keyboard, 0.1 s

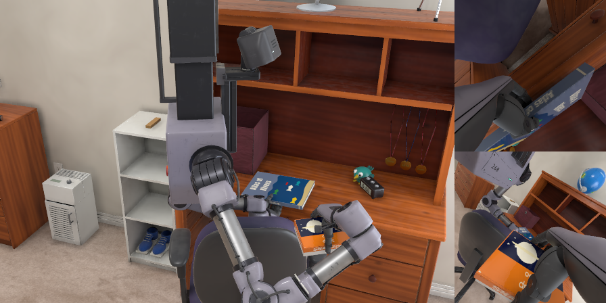R 273 858 1188, -4 96 29, -14 -30 94, 96, tips 15 -15 122, 26 109 123, 5 106 125, -16 107 122, -39 97 105. L 186 1142 1833, 37 -34 86, -14 -94 -31, 14, tips 15 -33 124, 22 -61 126, 5 -61 126, -12 -60 122, -30 -57 109. Base. Camera 1930, 0 44 90, 100 1 0

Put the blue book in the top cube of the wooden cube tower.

R> x3 L> a4 r12 s3 e2 x14
